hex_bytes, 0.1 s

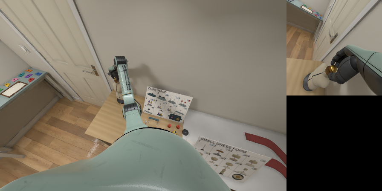R -248 633 646, 1 100 0, -67 1 74, 30, tips 19 32 149, 31 80 150, 8 80 150, -13 48 78. Base. Head 12 54. Camera 983, 0 81 58, 100 0 0

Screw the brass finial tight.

7F77FC7FC80680364CC6A8108337FE8017D48018007D77FF800800800800800800800800
